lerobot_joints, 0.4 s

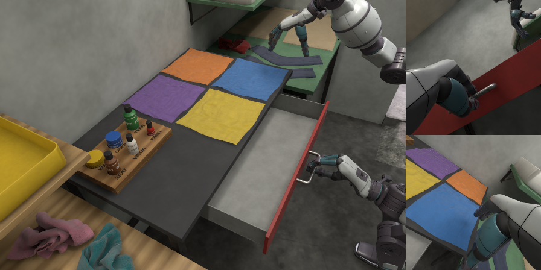R joints 42 26 -9 126 22 -103 22, 645 -240 970, 0 0 -100, 100 0 0, 119, tips 21 -14 152, 30 130 154, 6 130 155. L joints -12 32 -32 119 -114 -50 121, 401 149 771, 89 0 -46, -46 0 -89, 0, tips 22 -48 152, 30 -68 155, 6 -68 154. Torso joints 483. Base. Camera 352 871 1560, 41 -61 -68, -86 -50 -7
{"right_j1.pos": 42.4, "right_j2.pos": 25.8, "right_j3.pos": -8.9, "right_j4.pos": 126.1, "right_j5.pos": 22.0, "right_j6.pos": -102.8, "right_j7.pos": 22.2, "right_grip.pos": 100, "right_thumb_x.pos": 21.3, "right_thumb_y.pos": -13.6, "right_thumb_z.pos": 151.9, "right_index_x.pos": 29.9, "right_index_y.pos": 129.6, "right_index_z.pos": 153.6, "right_middle_x.pos": 5.7, "right_middle_y.pos": 130.3, "right_middle_z.pos": 154.5, "left_j1.pos": -12.4, "left_j2.pos": 32.0, "left_j3.pos": -32.1, "left_j4.pos": 119.4, "left_j5.pos": -114.4, "left_j6.pos": -49.8, "left_j7.pos": 121.0, "left_grip.pos": 0, "left_thumb_x.pos": 21.6, "left_thumb_y.pos": -48.4, "left_thumb_z.pos": 152.0, "left_index_x.pos": 29.7, "left_index_y.pos": -68.2, "left_index_z.pos": 154.6, "left_middle_x.pos": 6.3, "left_middle_y.pos": -68.2, "left_middle_z.pos": 154.3, "t1.pos": 483.1, "forward.pos": 0.0, "left.pos": 0.0, "turn_left.pos": 0.0}

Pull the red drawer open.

{"right_j1.pos": 42.4, "right_j2.pos": 25.8, "right_j3.pos": -8.8, "right_j4.pos": 126.4, "right_j5.pos": 22.1, "right_j6.pos": -102.9, "right_j7.pos": 22.3, "right_grip.pos": 100, "right_thumb_x.pos": 21.2, "right_thumb_y.pos": -13.5, "right_thumb_z.pos": 151.9, "right_index_x.pos": 30.0, "right_index_y.pos": 129.5, "right_index_z.pos": 153.6, "right_middle_x.pos": 5.7, "right_middle_y.pos": 130.2, "right_middle_z.pos": 154.5, "left_j1.pos": -13.4, "left_j2.pos": 32.4, "left_j3.pos": -32.5, "left_j4.pos": 119.8, "left_j5.pos": -115.2, "left_j6.pos": -50.7, "left_j7.pos": 121.2, "left_grip.pos": 0, "left_thumb_x.pos": 24.5, "left_thumb_y.pos": -70.4, "left_thumb_z.pos": 143.1, "left_index_x.pos": 29.0, "left_index_y.pos": -50.7, "left_index_z.pos": 147.3, "left_middle_x.pos": 6.7, "left_middle_y.pos": -59.4, "left_middle_z.pos": 149.8, "t1.pos": 483.0, "forward.pos": 0.0, "left.pos": 0.0, "turn_left.pos": 0.0}
